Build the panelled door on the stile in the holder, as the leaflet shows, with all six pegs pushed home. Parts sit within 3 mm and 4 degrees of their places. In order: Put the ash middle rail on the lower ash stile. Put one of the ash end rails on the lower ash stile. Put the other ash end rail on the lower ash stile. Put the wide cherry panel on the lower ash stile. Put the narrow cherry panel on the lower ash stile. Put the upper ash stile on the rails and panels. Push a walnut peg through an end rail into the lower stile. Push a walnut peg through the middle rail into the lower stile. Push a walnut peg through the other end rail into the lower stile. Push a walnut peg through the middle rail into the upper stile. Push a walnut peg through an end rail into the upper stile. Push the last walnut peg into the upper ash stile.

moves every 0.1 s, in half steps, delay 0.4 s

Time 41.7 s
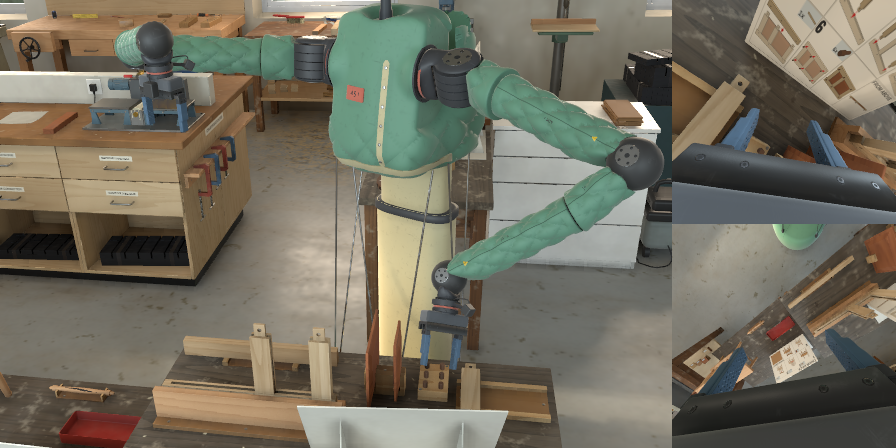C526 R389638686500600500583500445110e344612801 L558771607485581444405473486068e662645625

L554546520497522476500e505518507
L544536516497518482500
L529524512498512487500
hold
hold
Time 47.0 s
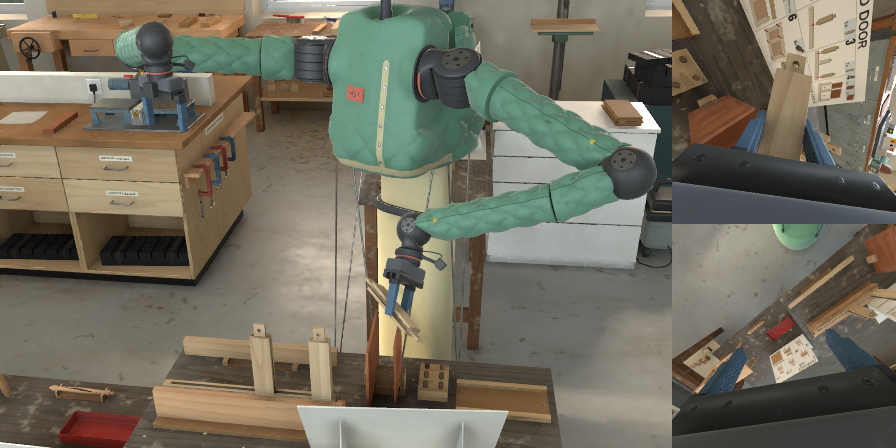C526 R388638686500600500583500445110e344612801 L526734614475575439449436442048e655649621

L428464504504472527500
L425470505505474528500
L422474505504474527500
L418480507504472527500e407544476
L415486507504472527500e402546480
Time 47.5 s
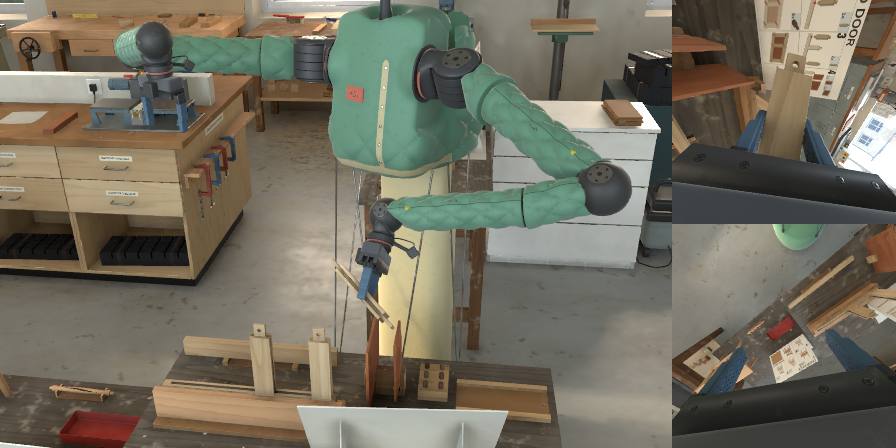C526 R388638686500600500583500445110e344612801 L507723614473571435482430431048e639656613

L414496506504472527500e405550485
L411502509504472529500e400558494
L411506509504474529500e402558501
L407510508504474529500e400562507
L410514505504474527500e400560512
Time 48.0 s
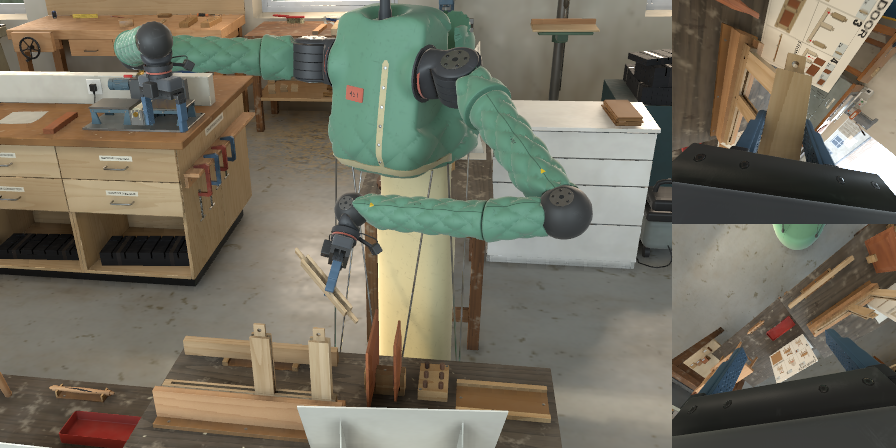C526 R388638686500600500583500445110e344612801 L485720615473567430516432429048e616668608

L407516505504472527500e396562517
L410520505504472527500e401560524
L408522506504472529500e402558529
L410526505504474529500e405556535
L408526503504474529500e404554539
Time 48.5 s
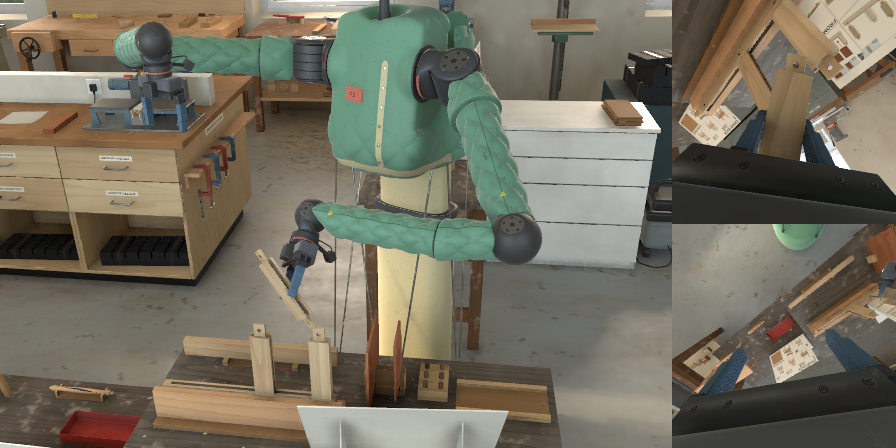C526 R388638686500600500583500445110e344612801 L460724616475563426549443435048e591683610

L408530503504474527500e403552543
L407532502504474527500e400548546
L407536502504474527500e401548552
L407536502504474529500e402544556
L404540502504472529500e399540564
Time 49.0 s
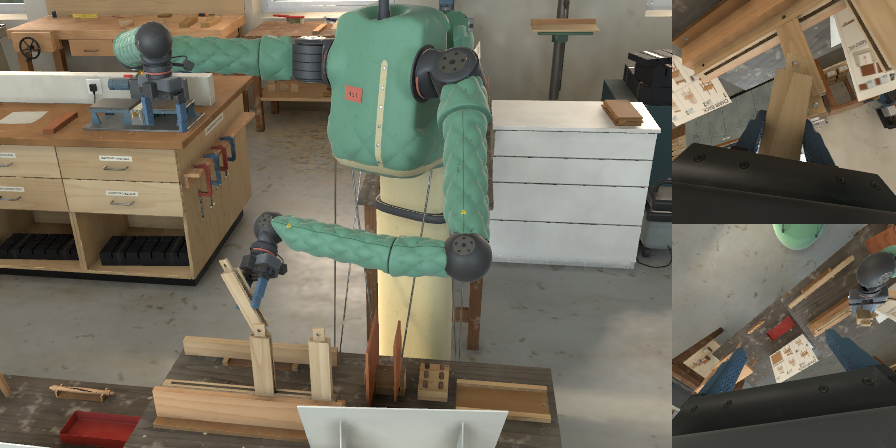C526 R388638686500600500583500445110e344612801 L435731616479559422577461449048e567698618

L408542500504474527500e400534565
L411542500504476527500e402526566
L418542501503478524500e409520564
L431536501503480521500e417514558
L448528500501484517500e431508547
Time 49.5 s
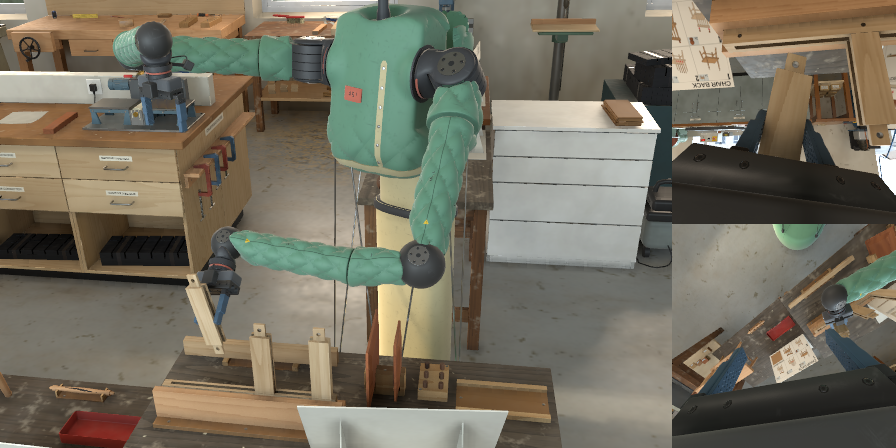C526 R388638686500600500583500445110e344612800 L410742616485558420594483470048e542709633

L473512498
hold
L504496498
L506496500502500501500
hold
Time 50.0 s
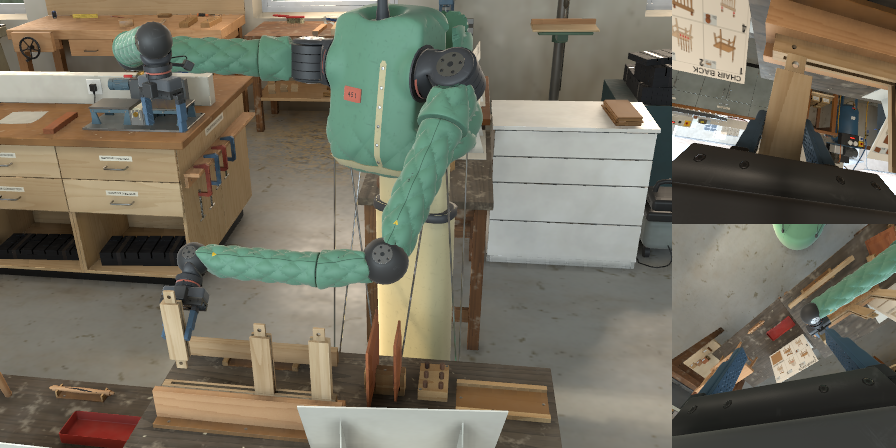C526 R388638686500600500583500445110e344612800 L393751616488557419599499485048e526712644

hold
hold
hold
hold
L506496500
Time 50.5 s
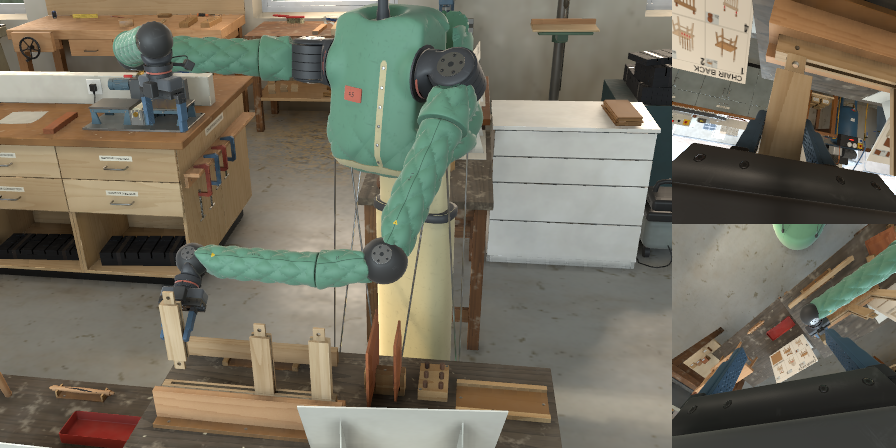C526 R388638686500600500583500445110e344612800 L393751615488558419599500485048e526712644

hold
hold
hold
L501496498
L500498482
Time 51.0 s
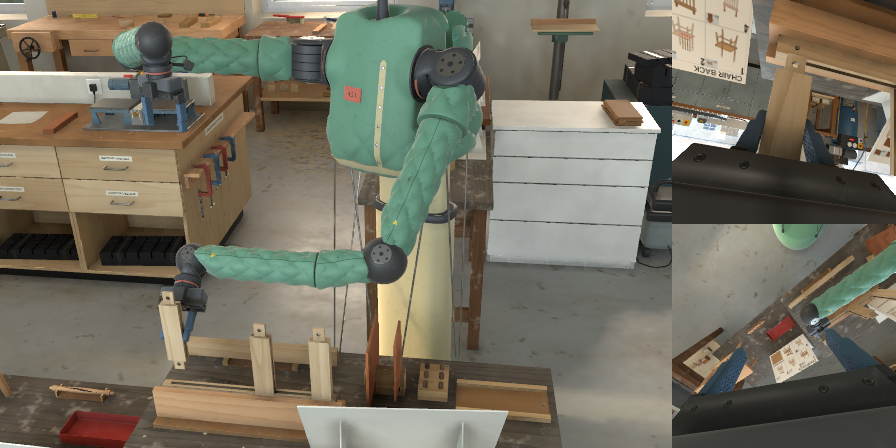C526 R388638686500600500583500445110e344612800 L393751615488558419599500485048e526712644

L496500465497502500500
L495504459
L497508466
L501514480
L502516494
L503520503e484498510
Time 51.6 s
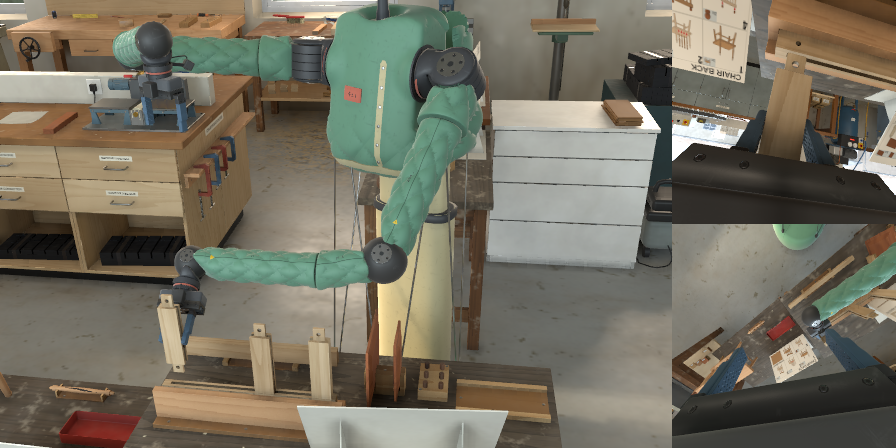C526 R388638686500600500583500445110e344612800 L392752611488557419599500485048e526711643

L503522503
L503526503
L503530500
L503526500
L504518501
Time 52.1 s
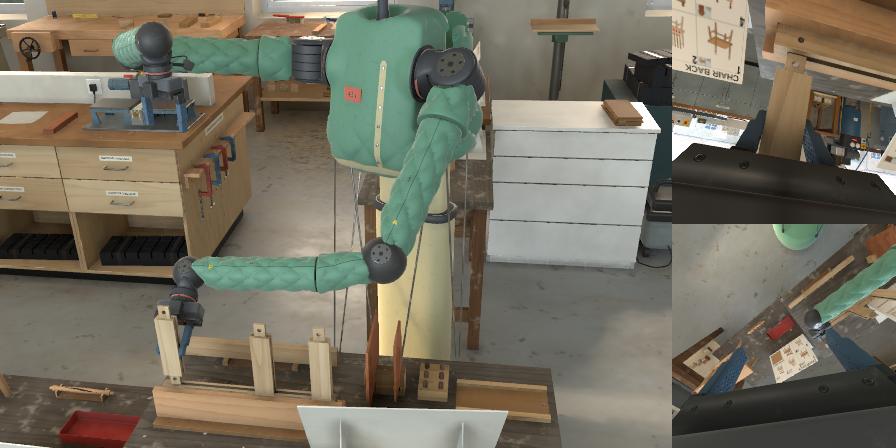C526 R388638686500600500583500445110e344612800 L392757607487557419599500484048e525712644

L504508501
hold
hold
hold
L503496500500500500500
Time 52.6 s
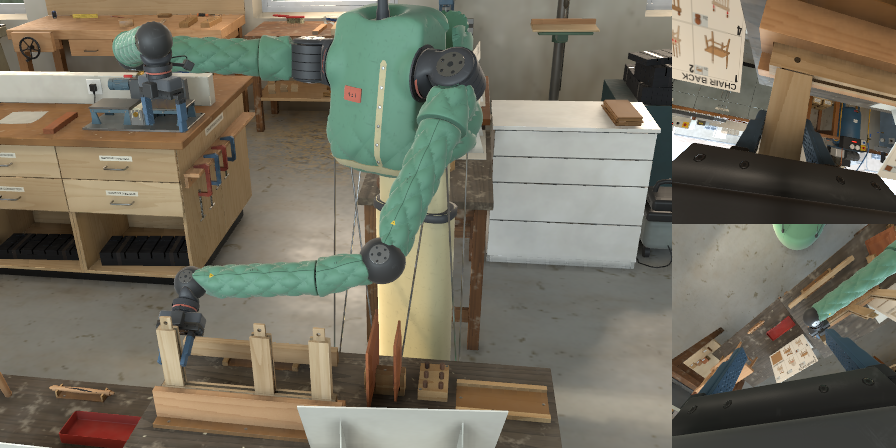C526 R388638686500600500583500445110e344612800 L392764607487556418599500484048e525713646

hold
R504496501
hold
L504494501
hold
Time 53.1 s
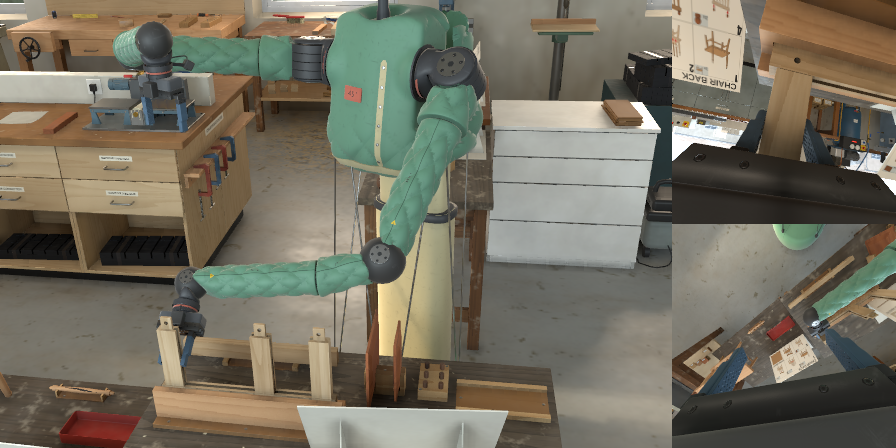C526 R388638686500600500583500445110e344612800 L392764607487556418599500484048e525714646

hold
hold
L502496501500500500520
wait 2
L504496501
hold
L505488512
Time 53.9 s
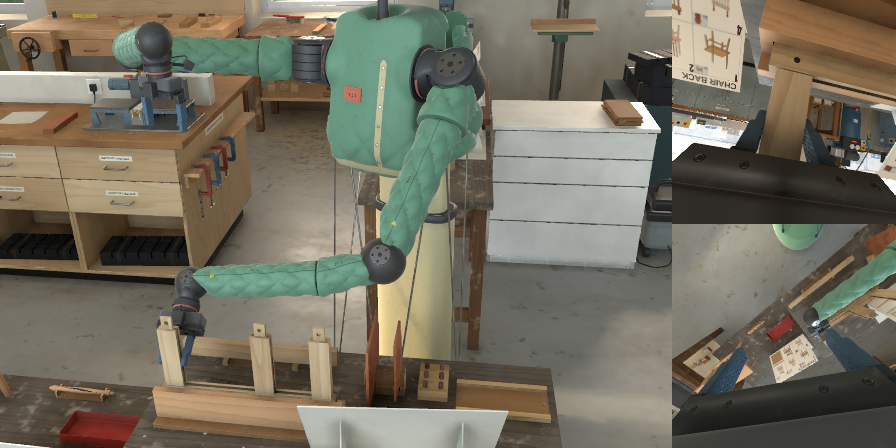C526 R388638686500600500583500445110e344612800 L392763607487556418599500484048e525714646

L505472528
L518456544504500501500
L534448553508500499500e516504493
L562456547518500497500e539508486
L587470540528500495500e561516484
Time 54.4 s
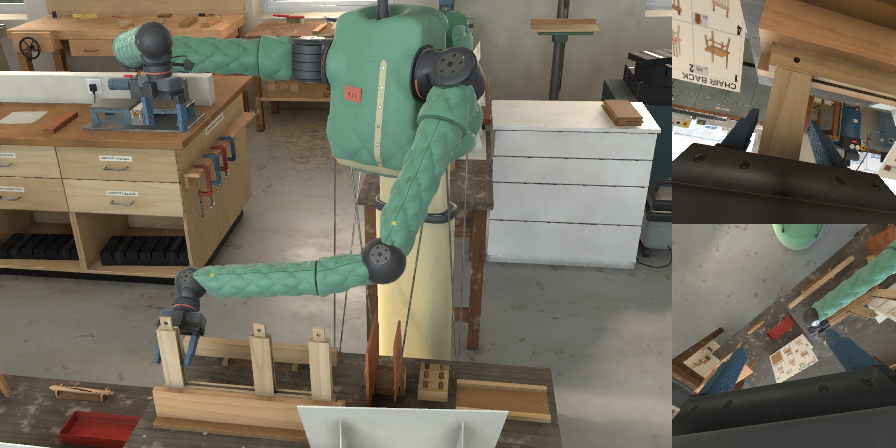C526 R388638686500600500583500445110e344612800 L392762608487556418599500484068e526714646

L609484529532500493500e580522484
L611488526532500493500e581522485
L614488523531498495500e584520487
L609486519531498495500e582516491
L612488516529498493500e585512493
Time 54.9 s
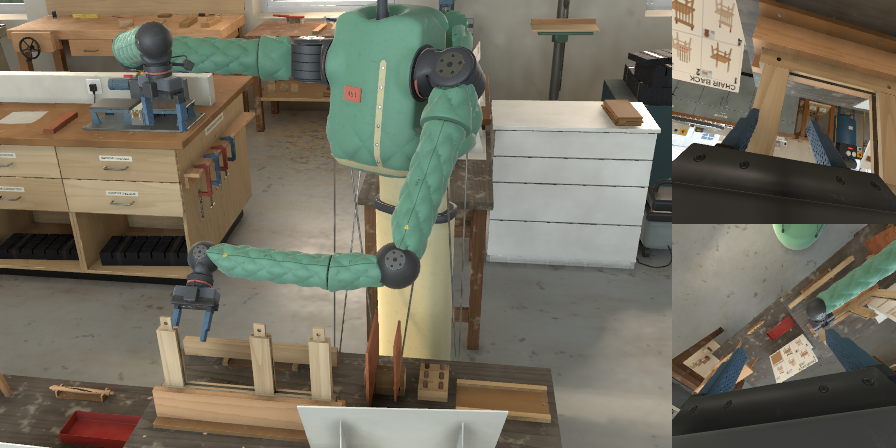C526 R388638687500600500583500445110e344612800 L406753620488568428599500484068e541718642

L612488511526498494500e585510493
L616488509525500495500e590508493
L615488506522500495500e590504493
L617488502522498495500e592498494
L613490499520498496500e590494495
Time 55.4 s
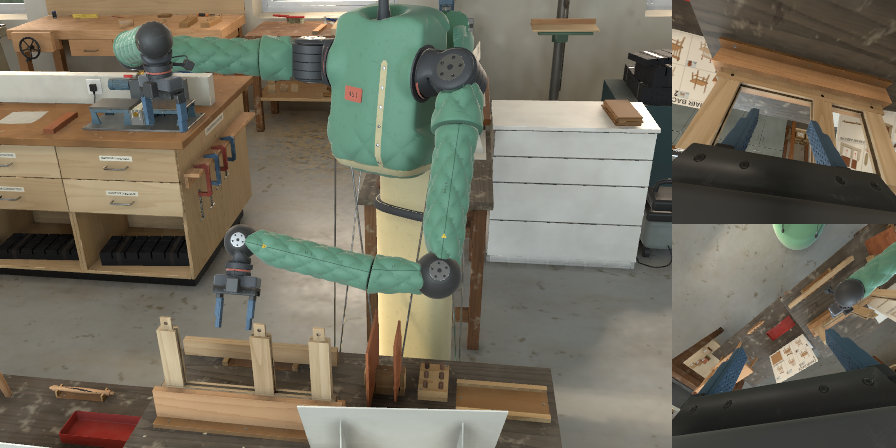C526 R388638686500600500583500445110e344612800 L434750626492585449599500484068e566722639

L615490498520500496500
L613494499520500496500
L612498501520500496500
L615502503521498497500
L614508505521498497500e600476506
